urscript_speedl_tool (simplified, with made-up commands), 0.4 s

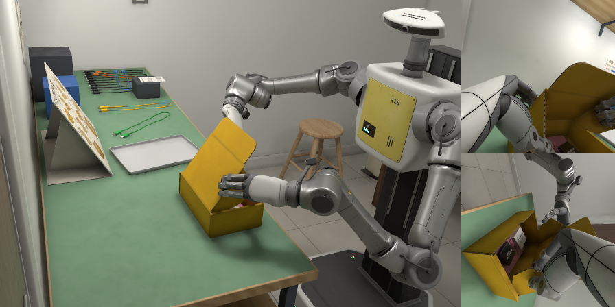R -9 573 1153, -63 70 -35, 47 -2 -88, 0, tips 16 32 133, 23 44 132, 6 46 133, -11 48 130. L 57 575 975, -54 49 68, 84 36 40, 65, tips 12 -8 134, 25 -87 136, 7 -90 136, -11 -94 132. Base. Camera 1510, 3 44 90, 100 -7 0

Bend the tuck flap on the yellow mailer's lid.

right: speedl(in_tool([0.000, 0.000, 0.000, 0.00, 0.00, 0.00]), a=5)
right: rq_move(255)
right: set_thumb([0.000, 0.001, 0.002])
right: set_index([0.000, 0.000, 0.000])
right: set_middle([0.001, 0.003, 0.002])
right: set_ring([-0.001, -0.002, -0.002])
left: speedl(in_tool([0.000, 0.004, 0.000, 0.00, 0.00, 0.00]), a=5)
left: rq_move(149)
left: set_thumb([0.004, -0.060, -0.005])
left: set_index([-0.002, 0.024, -0.003])
left: set_middle([0.000, 0.012, -0.004])
left: set_ring([0.000, 0.006, 0.000])
set_base([0.000, 0.000, 0.000])
